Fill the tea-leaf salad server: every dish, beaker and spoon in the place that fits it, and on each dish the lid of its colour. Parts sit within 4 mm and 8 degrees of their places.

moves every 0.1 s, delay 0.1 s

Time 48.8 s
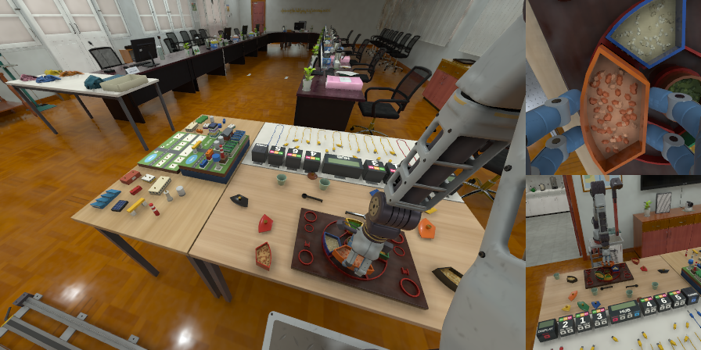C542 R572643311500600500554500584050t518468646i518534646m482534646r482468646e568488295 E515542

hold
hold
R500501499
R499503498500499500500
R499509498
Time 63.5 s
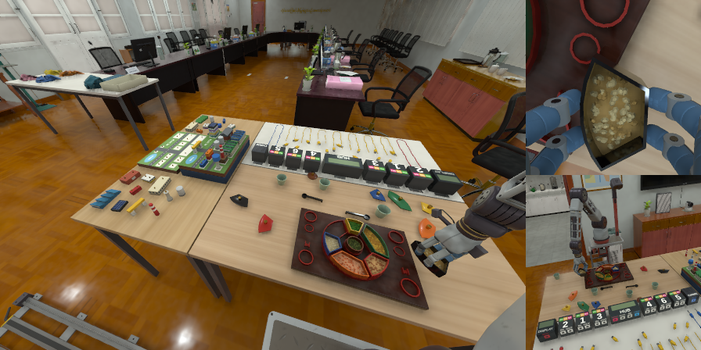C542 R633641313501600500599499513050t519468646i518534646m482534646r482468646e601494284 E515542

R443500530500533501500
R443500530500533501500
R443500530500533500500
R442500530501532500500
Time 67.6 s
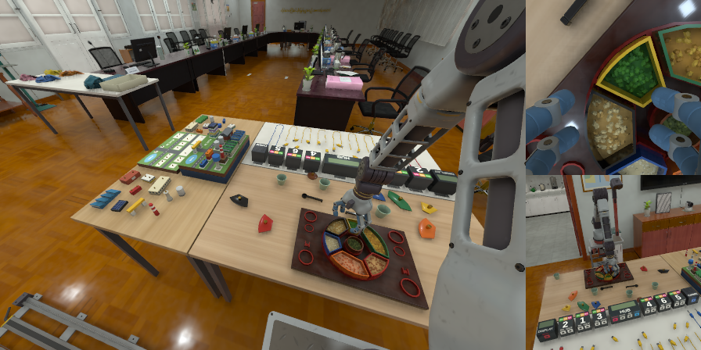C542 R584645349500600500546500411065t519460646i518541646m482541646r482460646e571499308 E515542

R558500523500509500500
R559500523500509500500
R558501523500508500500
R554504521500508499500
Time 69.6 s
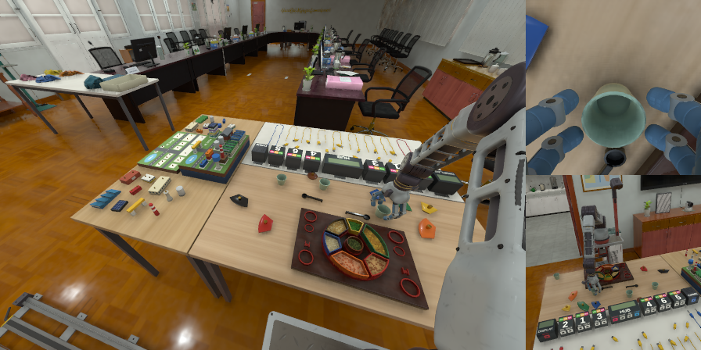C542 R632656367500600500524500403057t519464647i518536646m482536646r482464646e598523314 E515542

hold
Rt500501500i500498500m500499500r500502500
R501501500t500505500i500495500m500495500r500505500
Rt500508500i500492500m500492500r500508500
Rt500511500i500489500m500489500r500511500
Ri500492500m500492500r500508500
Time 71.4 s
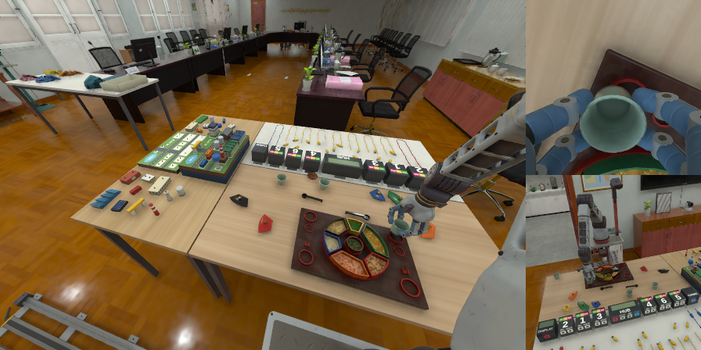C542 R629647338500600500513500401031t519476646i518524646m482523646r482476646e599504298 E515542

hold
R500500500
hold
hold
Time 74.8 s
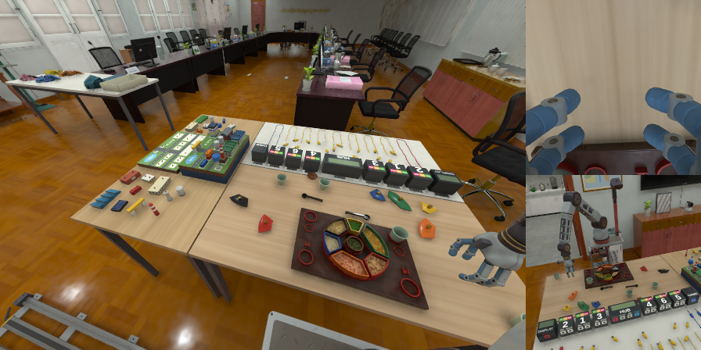C542 R660642301499600501465501406055t519464647i518535646m482535647r482465647e615500276 E515542

R542501451499519499500
R541502452499519499500
R538508455500518500500
R534515460500516500500
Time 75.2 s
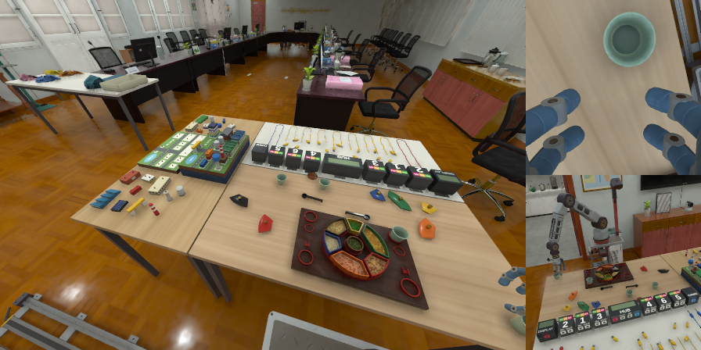C542 R677643280500600500440500420055t519464647i518535646m482535647r482465647e624503263 E515542

R524517471499512499500
R514513483499507499500
R507507493
hold
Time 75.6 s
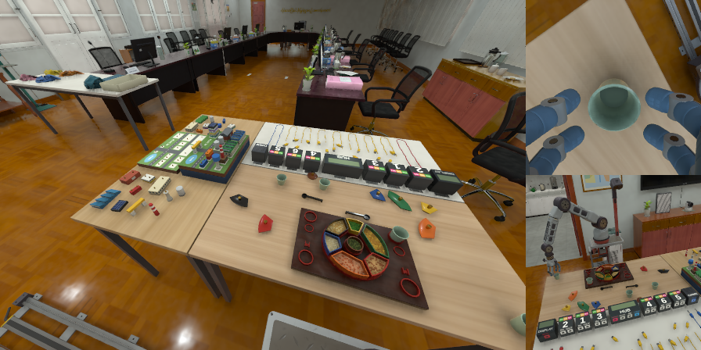C542 R686649268500600500428500431055t519464647i518535646m482535647r482465647e632510255 E515542

R500500500500500500500
hold
R499501500
R496504502
R495507503
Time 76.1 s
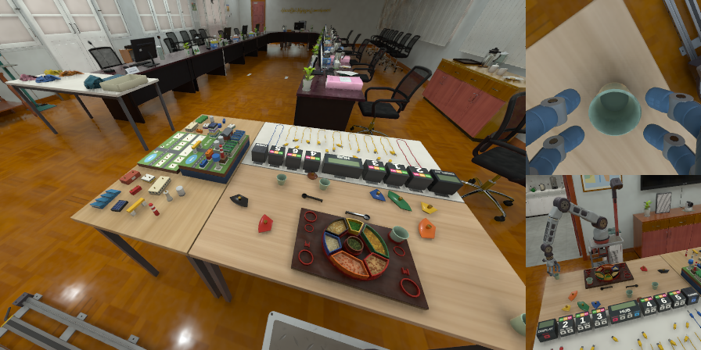C542 R687649268500600500428500431055t519464647i518535646m482535647r482465647e633511255 E515542

R496510503
R499512501
R500511500
R500508500
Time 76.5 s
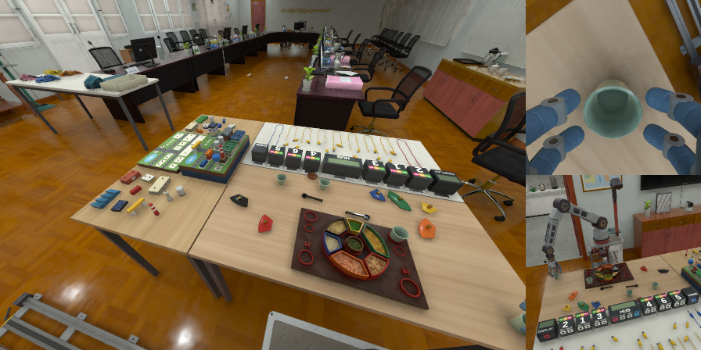C542 R685654269500600500428500431055t519464647i518535646m482535647r482465647e634513256 E515542

R500505500
R500504500
hold
hold
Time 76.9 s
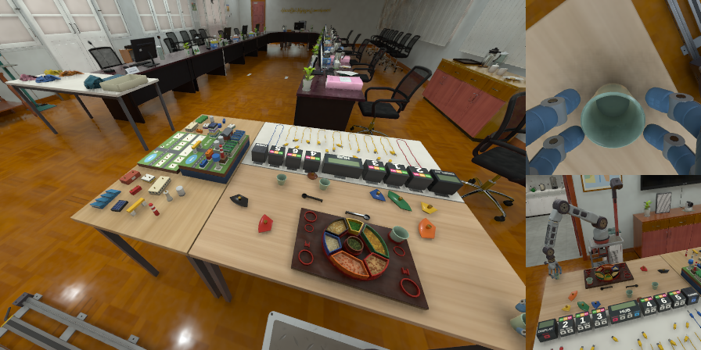C542 R685656269500600500428500431055t519464647i518535646m482535647r482465647e635515256 E515542

hold
Rt500504500i500497501m500496500r500504500
R501501499t500508500i500494501m500493500r500507500
Rt500510500i500490501m500490500r500510500
Rt500511500i500489500m500488500r500512500
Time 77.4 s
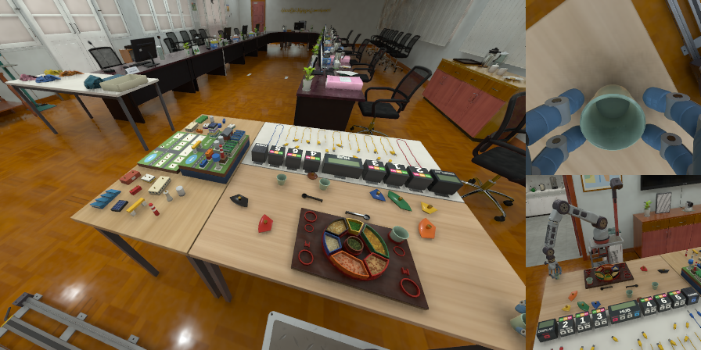C542 R685657269500600500428500431046t519470647i518532647m482531647r482469647e635515256 E515542

Rt500506500i500494500m500494500r500506500
Rt500505500i500494500m500495500r500505500
Rt500504498i500495498m500495498r500504498
R499499501t500507498i500490497m500489497r500510497
R493493503500499500500t500510496i500486495m500485495r500514495
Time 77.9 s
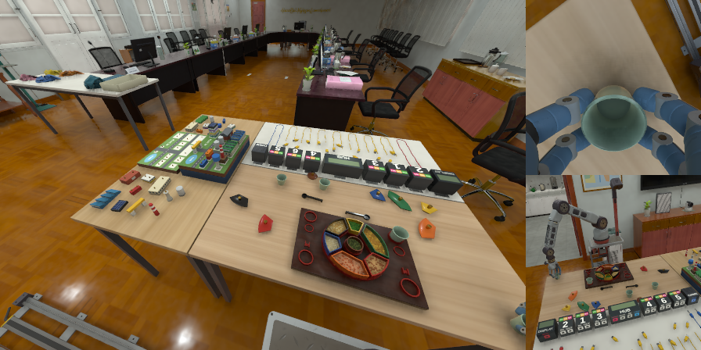C542 R685657269500600500428500431032t519477647i518524647m482524647r482476647e635515256 E515542

R484486506500497500500
R469477511500494500500
R455472516500491500500
R445478519500489500500
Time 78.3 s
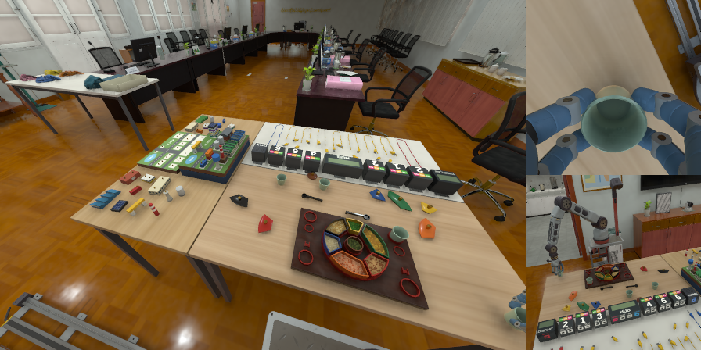C542 R673648274500600500434500425030t519478646i518523646m482523647r482477646e626504259 E515542

R441489520500489500500
R439496521500488501500
R438498521500488501500
R439500522500488501500
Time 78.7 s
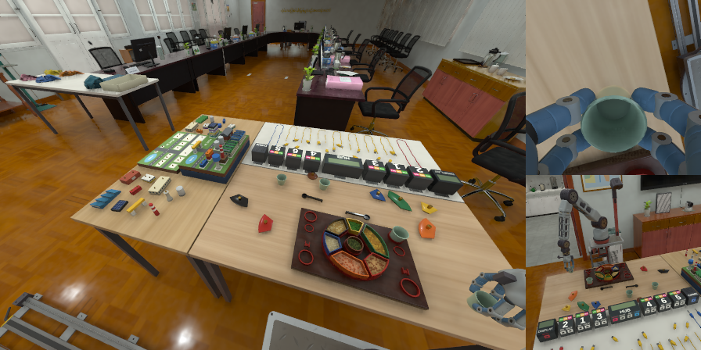C542 R647645283500600500448500414030t519478646i518523646m482523647r482477646e614495267 E515542

R440500521500488500500
R444500519500489500500
R449501517500491501500
R463505513500493501500
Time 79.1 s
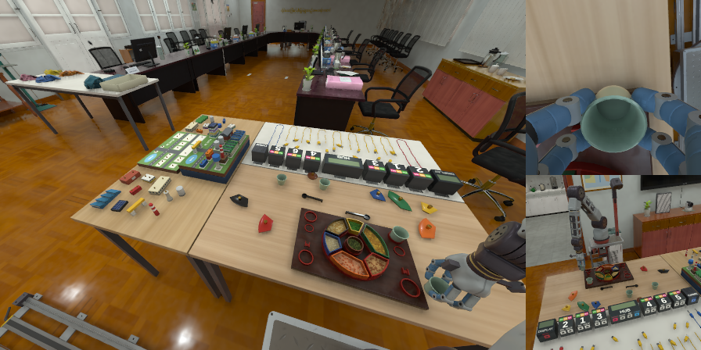C542 R625645291501600500461500408030t519478646i518523646m482523646r482477646e605492274 E515542

R478508508500496501500
R490506503501498501500
hold
R500499500500500500500
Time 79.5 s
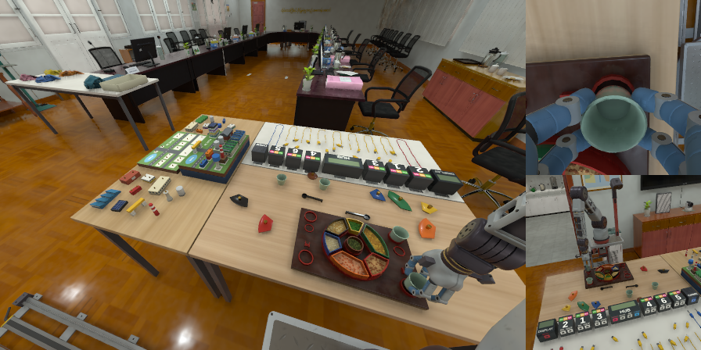C542 R616647294500600500467500406030t519478646i518523646m482523646r482477646e601493280 E515542

hold
hold
R501501500
R501503500
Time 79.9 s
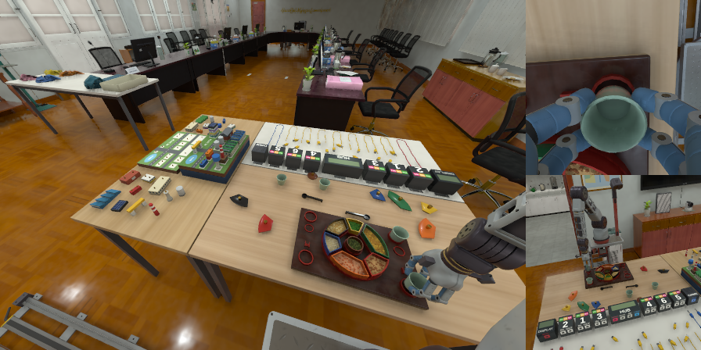C542 R616647294500600500467500406030t519478646i518523646m482523646r482477646e601493280 E515542

R501506500
R501508500
R500508500
R500507500
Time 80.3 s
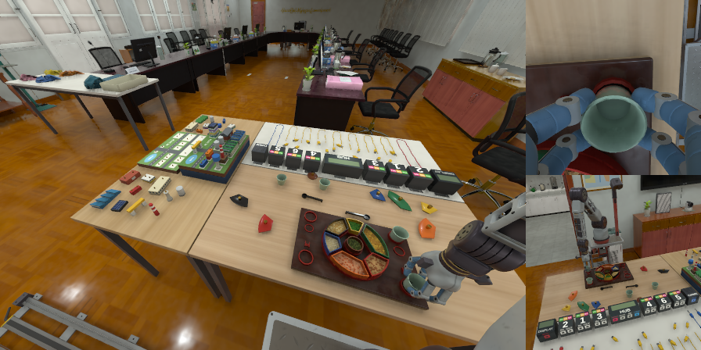C542 R616650294500600500467500406030t519478646i518523646m482523646r482477646e603494282 E515542

R500504500
hold
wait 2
R500501500t500504499i500494499m500493498r500506499
Rt500501500i500499500m500499500r500501500
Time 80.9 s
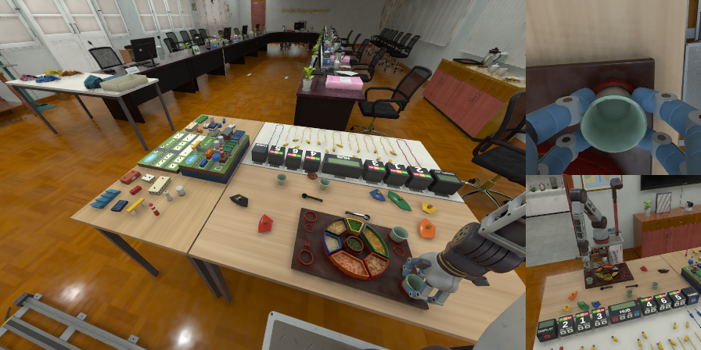C542 R616652294500600500467500406030t519478646i518523646m482523646r482477646e604496283 E515542

Rt500499500i500501500m500501500r500499500
hold
Rt500499500i500501500m500501500r500499500
R500499500t500499500i500501500m500501500r500499500
R500494500t500495500i500505500m500505500r500495500
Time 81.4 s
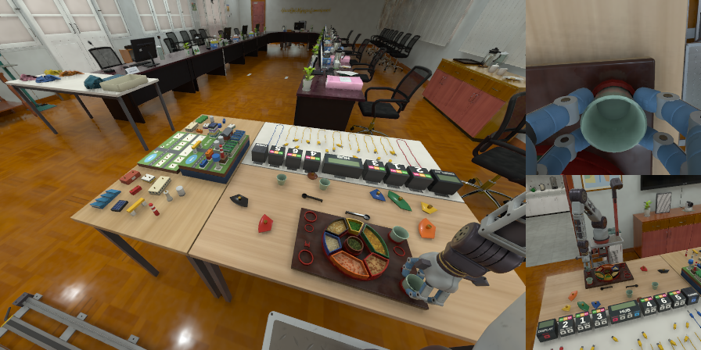C542 R616652294500600500467500406034t519476647i518525647m482525647r482475647e604496283 E515542

R500488500t499490500i500510500m500509500r500490500
R500481500t499489500i500510500m500510500r500489500
R500478502500499500500t499493500i500506500m500506500r500493500
R497484508500494500500r500497500
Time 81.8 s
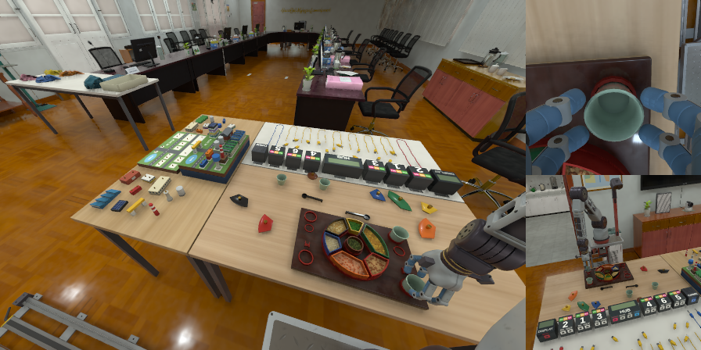C542 R616647294500600500467500406050t519467647i518533647m482533647r482467647e601492280 E515542

R494493518500488500500
R490498532500479500500
R486500544500472500500
R482501552500466500500
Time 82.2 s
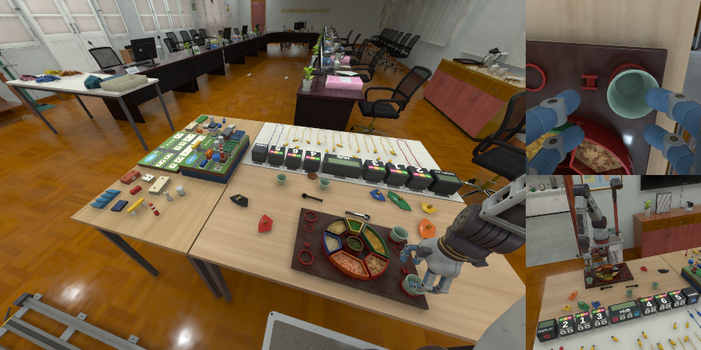C542 R613642304500600500490500401055t518464647i518535647m482535647r482465647e593490285 E515542

R481500556500463500500
R481500558500461501500
R481501559501461501500
R481500559501462501500
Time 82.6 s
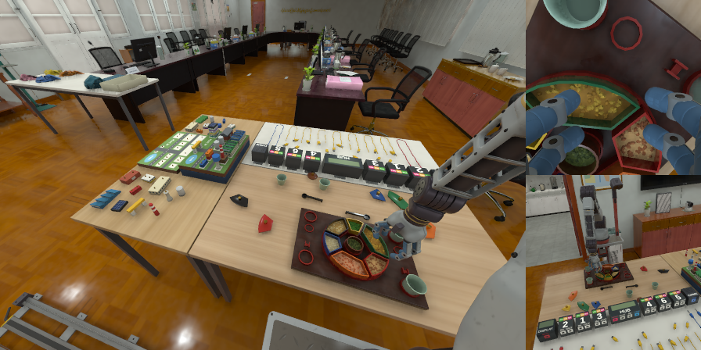C542 R606642325500600499538499407055t518464647i518535647m482535647r482465647e586493294 E515542

R480500558501462500500
R481500558501462500500
R481500558500462500500
R481501558500462501500
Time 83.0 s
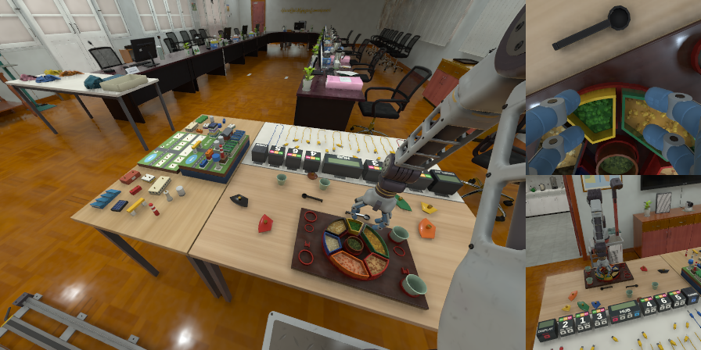C542 R598642351500600500582500443055t518464647i518535647m482535647r482465647e578499305 E515542

R481501558501461501500
R481500558501461500500
R480500558501462500500
R481501558500462500500
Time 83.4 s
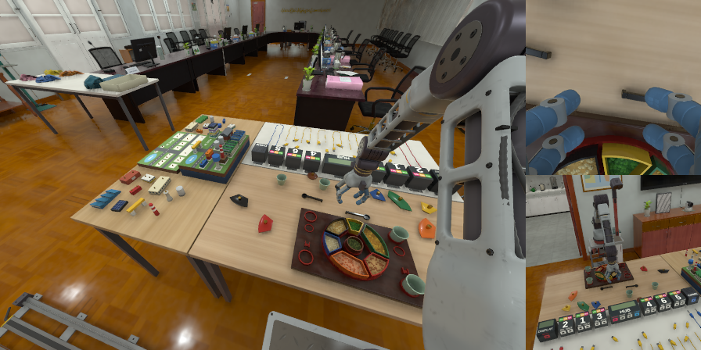C542 R589642376500600500600500497055t518464647i518535647m482535647r482465647e572509316 E515542

R482503557500462501500
R482510553501465501500
R485515546501470500500
R489515533501478500500
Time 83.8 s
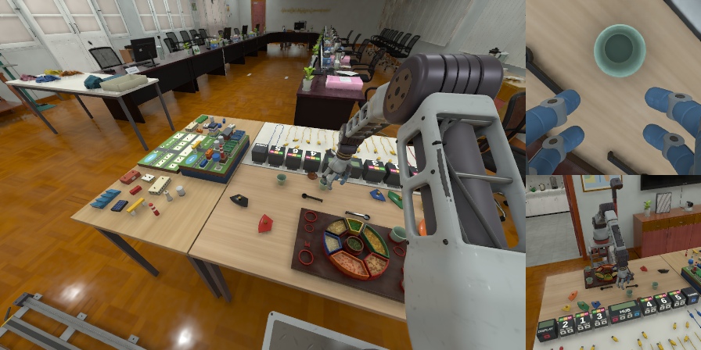C542 R581644400500600499586501551055t518464647i518535647m482535647r482465647e567524327 E515542

R494512521501486500500
R497507510
R499503503500498500500
hold
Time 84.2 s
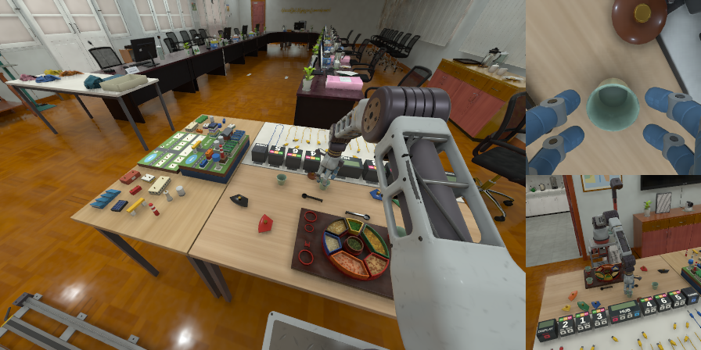C542 R578649411500600500572500569055t518464647i518535647m482535647r482465647e565535333 E515542

hold
R501505499
R501511498
R501514498
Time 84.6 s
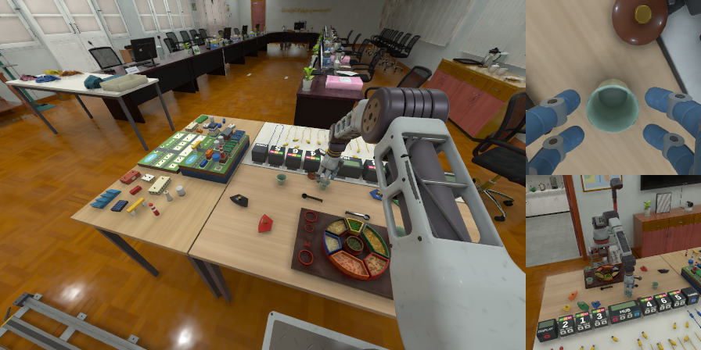C542 R578651410500600500572500570055t518464647i518535647m482535647r482465647e565537333 E515542

R500513499
R500510500
R500506500
hold
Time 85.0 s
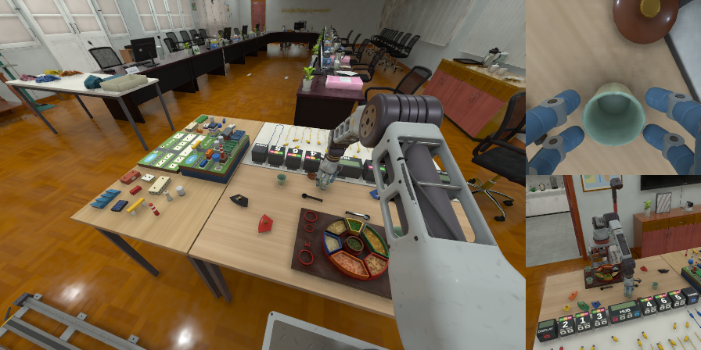C542 R578656410500600500572500569055t518464647i518535647m482535647r482465647e565539334 E515542

hold
R500500500
hold
Rt500502500i500498500m500498500r500502500
R500501500t500505500i500495500m500494500r500505500
Rt500509500i500491500m500491500r500509500
R500501501t500511500i500489500m500489500r500511500
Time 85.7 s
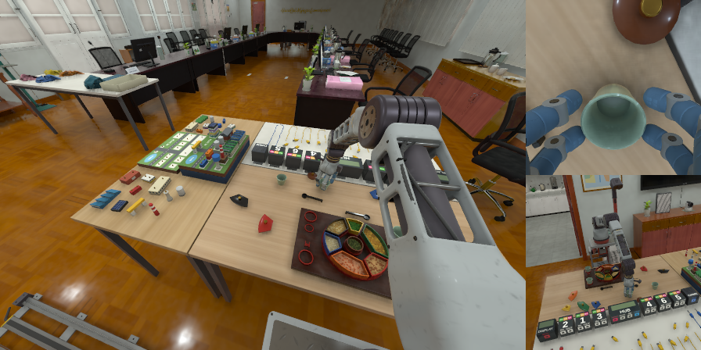C542 R578656410500600500572500569046t518469647i518531647m482531647r482469647e565540334 E515542

Rt500502500i500498500m500498500r500502500
Rt500505498i500493498m500492498r500507498
Rt500507498i500489497m500488497r500511497
Rt500509498i500488497m500487497r500512497
